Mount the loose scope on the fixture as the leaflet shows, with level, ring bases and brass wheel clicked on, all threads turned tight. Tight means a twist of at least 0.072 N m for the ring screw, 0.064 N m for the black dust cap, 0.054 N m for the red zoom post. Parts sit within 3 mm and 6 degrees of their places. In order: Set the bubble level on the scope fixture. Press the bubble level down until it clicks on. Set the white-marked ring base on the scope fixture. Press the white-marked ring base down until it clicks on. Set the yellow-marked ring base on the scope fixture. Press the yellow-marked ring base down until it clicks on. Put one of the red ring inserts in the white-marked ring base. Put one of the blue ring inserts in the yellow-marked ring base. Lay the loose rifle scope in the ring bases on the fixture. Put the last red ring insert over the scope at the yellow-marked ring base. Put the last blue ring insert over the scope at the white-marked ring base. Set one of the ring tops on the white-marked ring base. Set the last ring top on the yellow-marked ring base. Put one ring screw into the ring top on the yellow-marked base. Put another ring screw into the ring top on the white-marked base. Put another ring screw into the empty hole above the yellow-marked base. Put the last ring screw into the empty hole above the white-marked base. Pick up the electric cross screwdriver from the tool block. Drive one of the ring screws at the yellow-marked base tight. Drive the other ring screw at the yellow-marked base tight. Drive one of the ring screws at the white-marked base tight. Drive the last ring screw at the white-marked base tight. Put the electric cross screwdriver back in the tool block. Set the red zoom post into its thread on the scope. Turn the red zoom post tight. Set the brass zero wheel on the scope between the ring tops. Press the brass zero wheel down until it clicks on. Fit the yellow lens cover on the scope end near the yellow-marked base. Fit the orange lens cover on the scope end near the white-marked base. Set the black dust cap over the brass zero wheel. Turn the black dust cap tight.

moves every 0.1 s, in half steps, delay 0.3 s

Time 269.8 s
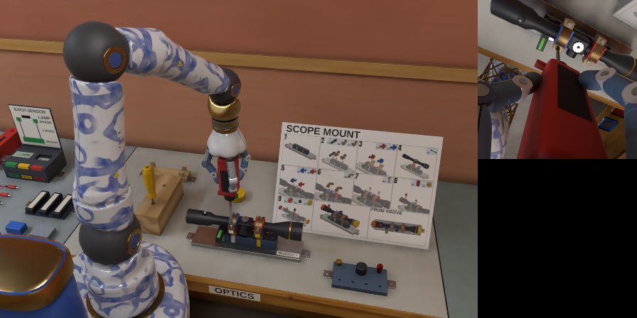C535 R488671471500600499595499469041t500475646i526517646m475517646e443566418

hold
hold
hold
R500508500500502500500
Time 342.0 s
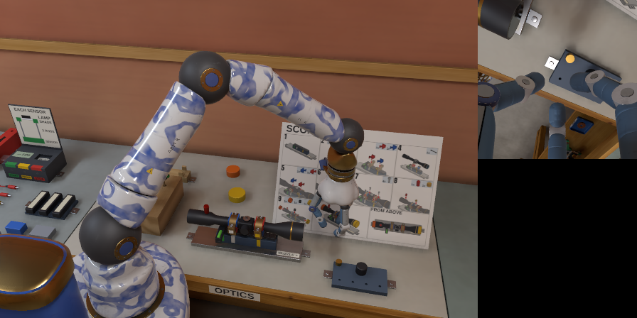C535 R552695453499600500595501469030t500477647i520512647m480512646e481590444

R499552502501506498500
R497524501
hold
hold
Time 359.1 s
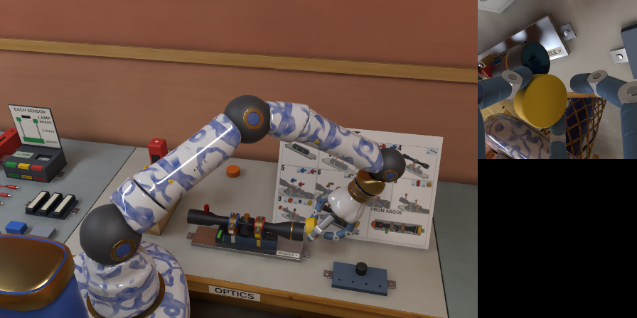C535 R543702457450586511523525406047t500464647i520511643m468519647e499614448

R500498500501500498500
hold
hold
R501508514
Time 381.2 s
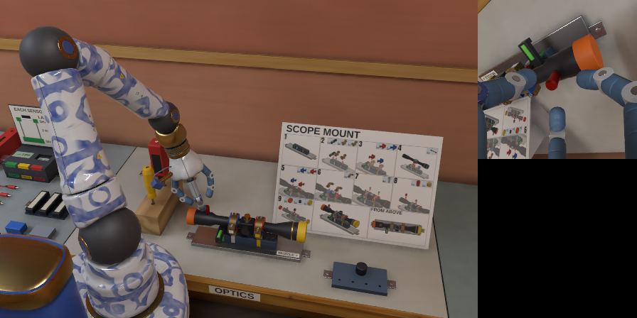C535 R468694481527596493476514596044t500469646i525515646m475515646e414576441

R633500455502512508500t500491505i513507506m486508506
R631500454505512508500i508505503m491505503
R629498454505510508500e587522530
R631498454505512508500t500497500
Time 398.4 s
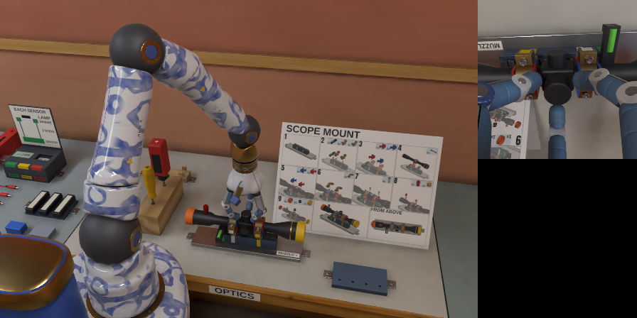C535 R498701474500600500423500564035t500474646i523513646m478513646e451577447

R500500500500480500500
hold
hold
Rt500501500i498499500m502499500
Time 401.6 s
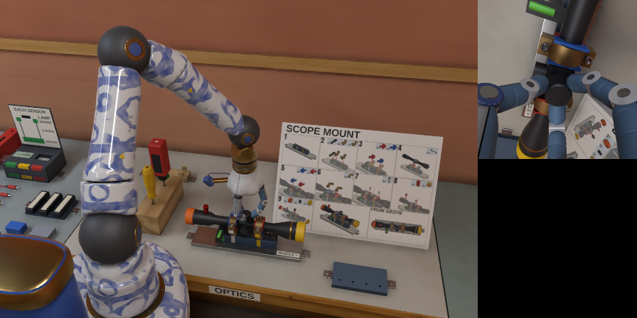C535 R498701474500600500544500590021t500482646i517509646m484509646e443581455

R500500500500620500500
R499500502500620500500
R500500500500620500500e470536533
R500502500502620501500
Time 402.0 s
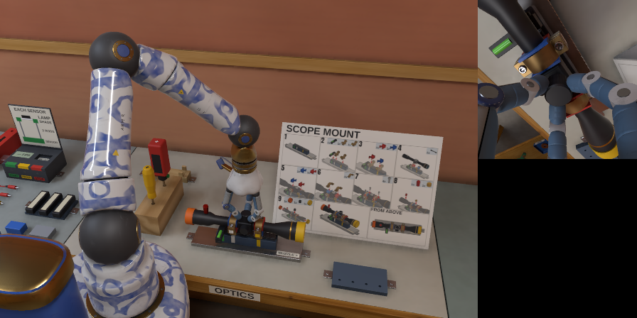C535 R498701474500600500597500522021t500482646i517509646m484510646e436586462

R501500503502620501500i485494493e475540534
R502500501499622502500
R502502501499622502500
R500502500500620500500e479542527
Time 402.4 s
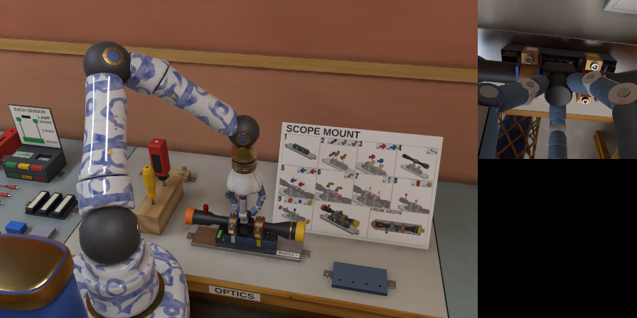C535 R498701474500600500572500431021t500482646i517509646m484510646e430593469

R501502498500620500500
R501502498500620500500
R501502498499622502500e485542524
R501502498499622502500
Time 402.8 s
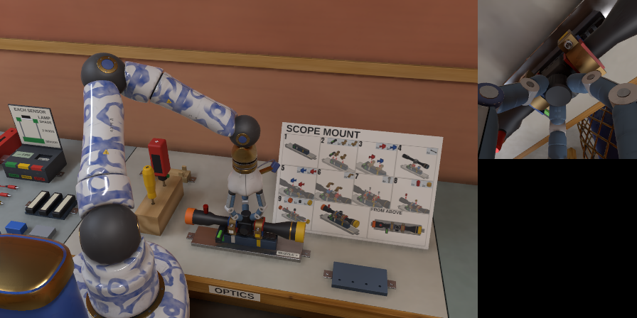C535 R498701474500600500492500400021t500482646i517509646m484510646e425601475

R503502499499620502500e490540520
R501502498500610500500
R501502498500594500500
R501502498500558500500
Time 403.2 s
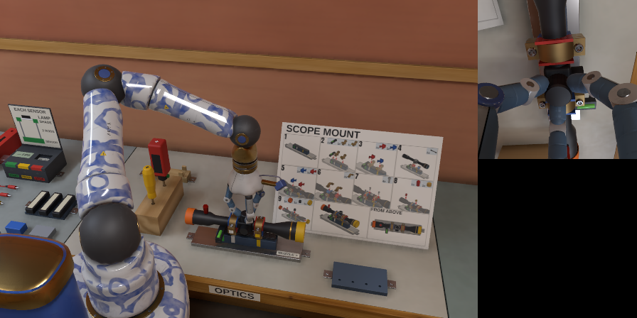C535 R498701474500600500418500443021t500482646i517509646m484510646e422610480

R500502500e500512504
hold
Ri484495493
hold
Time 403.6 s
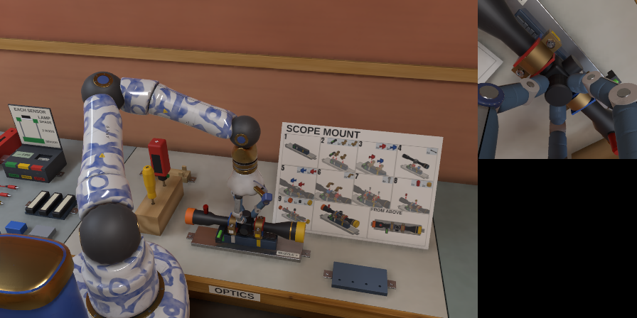C535 R498701474501600500400501494021t500482646i517509646m484510646e420615482

Rt500505498i490497496m508495496
R500502500499500502500t500501500i499499500m502499500
R500502500499494502500t500499500i501500500m500501500
R500502500499478502500t500499500i501500500m499501500
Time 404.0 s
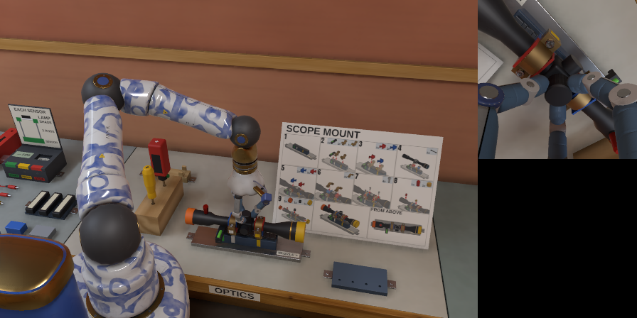C535 R498701474501600500400501496021t500482646i517510646m484510646e420616483

R501502498500458500500t500498500i501501500m498501500
R501502498500438500500t500497500i502501500m498501500
R498500499500418500500t500495500i504502500m496503500e506478490
R498498499500398500500i503502500m496502500
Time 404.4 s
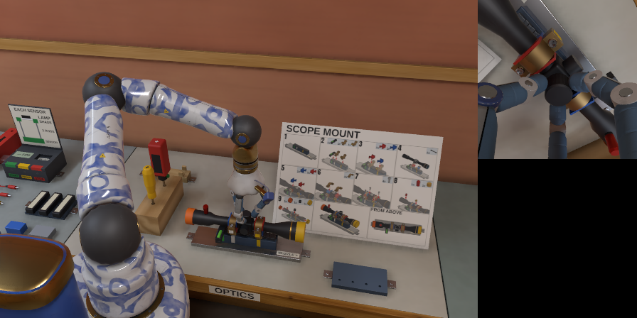C535 R498701474500600500401500486025t500480646i519510647m482511647e421615483

R498498499503386499500t500497500
R500498500503380499500e514462481
R500498500500378500500
R499500502500378500500
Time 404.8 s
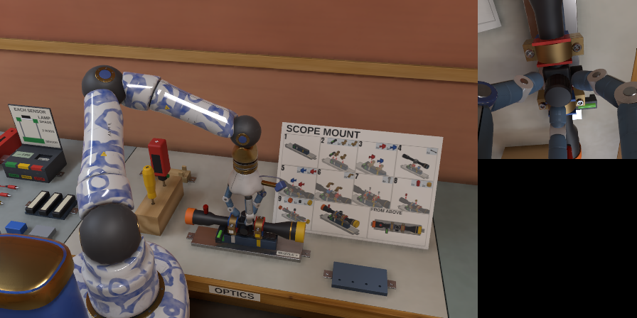C535 R498701474500600499422499437033t500476646i522512647m479513647e422610480

R500500500501378498500e518460474
R501498498501380498500
R500498500500380500500
R500498500502380501500e525462471
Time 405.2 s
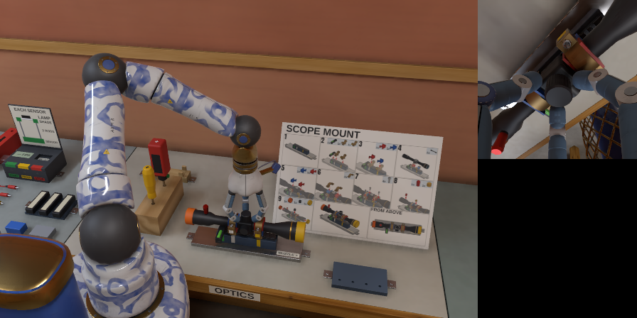C535 R498701474500600499510499401035t500475646i522513647m478513647e426602476

R500498500502380501500
R500498500500380500500
R500498500501380498500
R501500498500380500500e530470467
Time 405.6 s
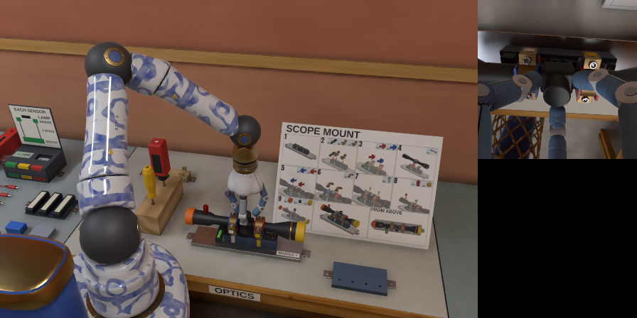C535 R498701474500600500584500445035t500474646i522513647m478513647e430593470

R500500500500380500500
R500498500500378500500
R500498500502380501500e530476469
R500498500502380501500
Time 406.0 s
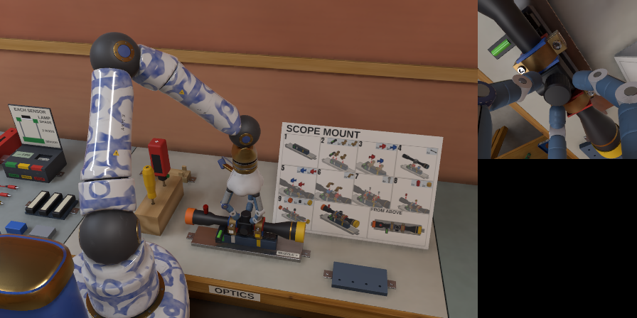C535 R498701474500600499598500519035t500474646i522513647m478513647e437586462

R500500500500380500500
R501500498500378500500
R501498498500378500500e525488475
R500498500500380500500
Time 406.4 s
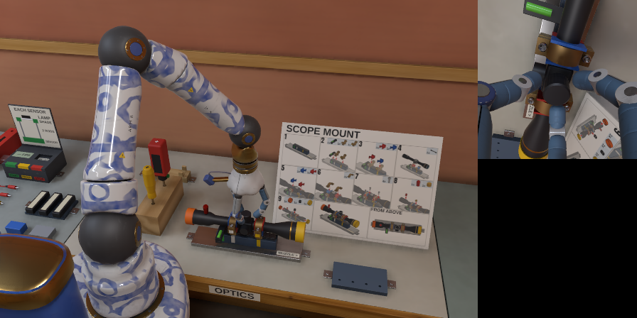C535 R498701474500600500547500588035t500474646i522513647m478513647e443581455

R500500500501380498500
R500500500500380500500
R500498500500384500500
R500500500500394500500
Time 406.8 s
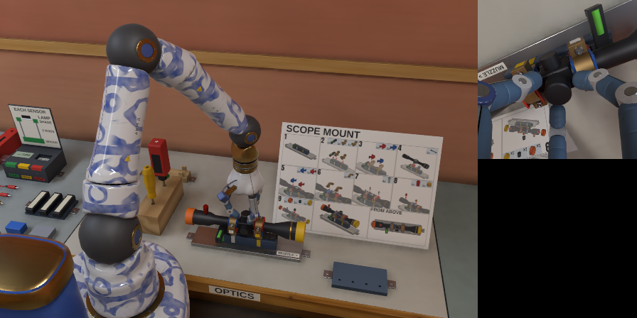C535 R498701474500600499451501587035t500474646i522513647m478513647e449578450

R501500498500416500500
R501500498500456500500e505500496
hold
hold
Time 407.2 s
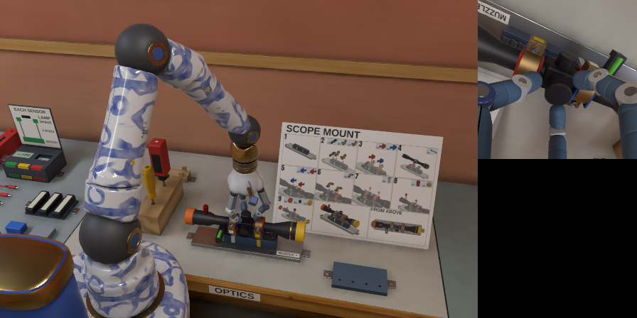C535 R498701474500600499403500525035t500474646i522513647m478513647e454576444

hold
Rt500504500i495498500m504498500
Ri495497500m505497500
Rt500504500i495497500
Rt500504500i495497500m505497500
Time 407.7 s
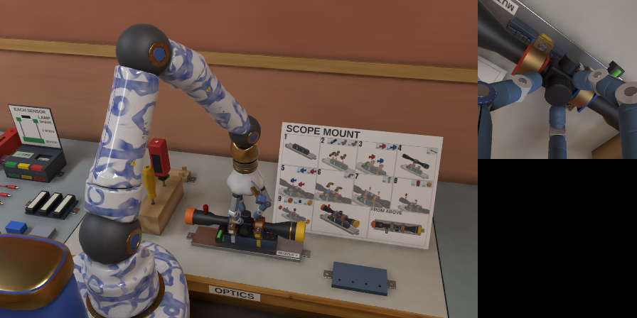C535 R498701474500600499401500513035t500474646i522513647m478513647e455576444

Rt500504501i495497500m505497500
Rt500504500i499500499m500500499
Rm500500499
Rt500504498i492496497m508496497
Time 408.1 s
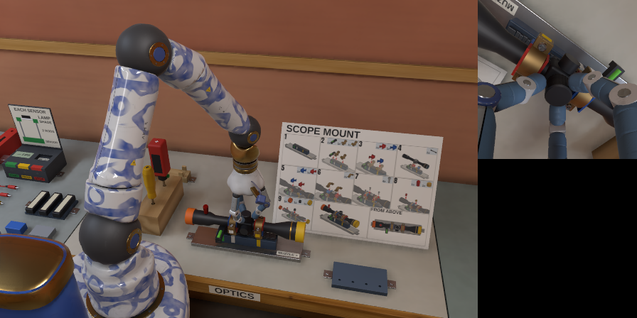C535 R498701474500600499401500513025t500479646i518510647m482511647e455576444

Rt500507496i487492494m514492494
Rt500510495i483490492m517490492
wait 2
Rm516492492
hold
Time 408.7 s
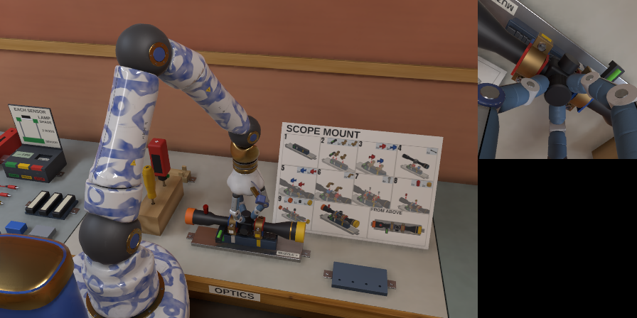C535 R498701474500600499401500513021t500482646i516509647m483509647e455576444

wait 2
R500498500500548500500
R500498500500598500500
R500500500500620500500e476506523
R500500500500620500500
R500498500500620500500
R500500500500622500500e473510526
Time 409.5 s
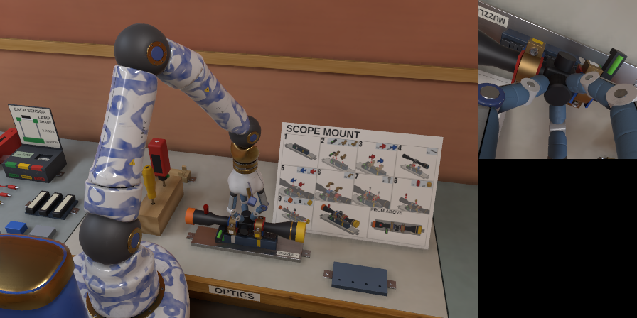C535 R498701474500600499407500536021t500482646i516509647m484510647e453577445

R500500500500622500500
R500500500500620500500t500510495i483493492m515491492
R500500500500620500500e470516531
R499500502500620500500
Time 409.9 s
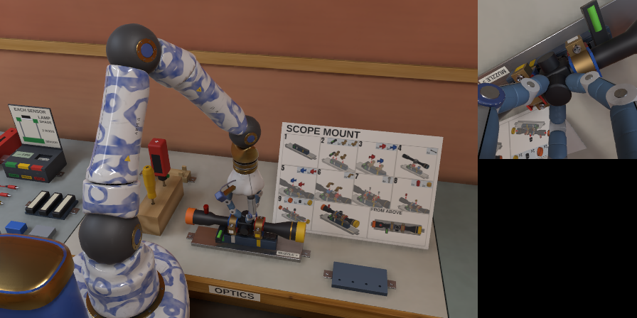C535 R498701474500600500469500595020t500482646i516508647m484510647e448578450

R499500502500620500500e467522534
R499500502502620501500
R499500502502622501500e467528534
R500500500499620502500
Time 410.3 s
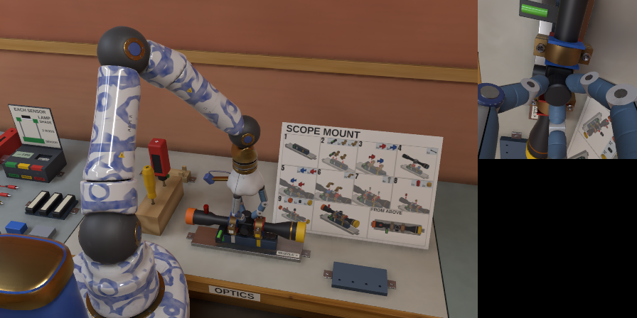C535 R498701474500600500563500578020t500482646i516509647m484509647e442582457

R499500502499620502500
R499500502500620500500e469536535
R500502500500620500500
R499502502500622500500
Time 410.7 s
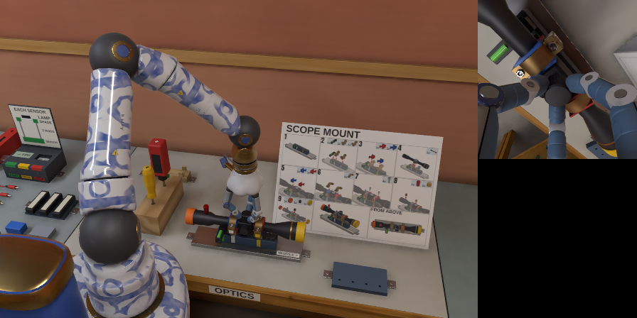C535 R498701474500600500600500501020t500482646i516509647m483509647e435587464

R500500500501620503500e474542531
R500502500501620503500
R499502502500620500500
R500502500500622500500
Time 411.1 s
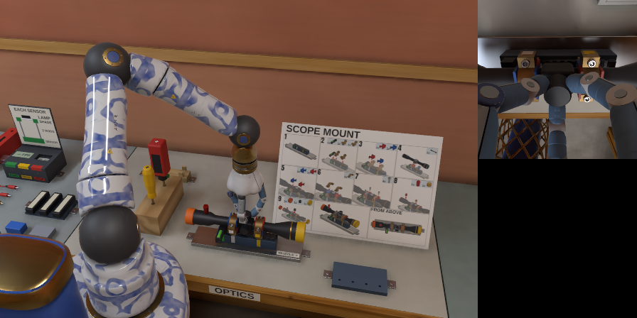C535 R498701474501600500564499423020t500482646i516509647m484509647e429595471

R500502500499620502500e484542526
R500502500499622502500
R500502500499622502500e486542522
R500502500500618500500
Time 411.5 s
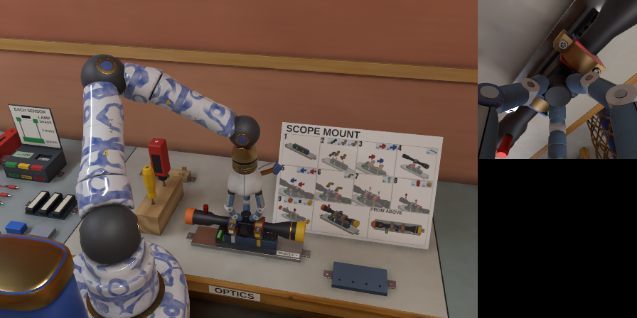C535 R498701474501600500481500402020t500482646i516509647m484509647e424603476

R500502500500608500500
R500502500500594500500e494530513
R500502500499556502500
R502502501500520500500
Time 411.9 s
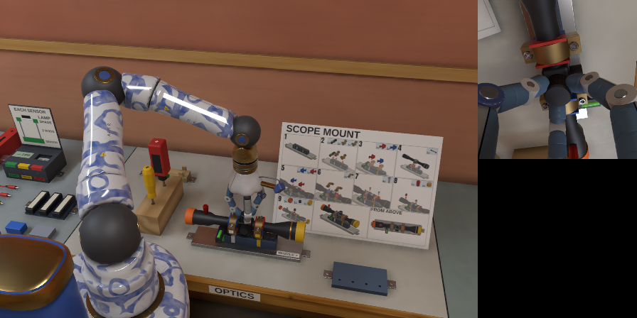C535 R498701474500600500412500453020t500482646i516509647m484509647e421612481

hold
R500502500500500500500
hold
hold
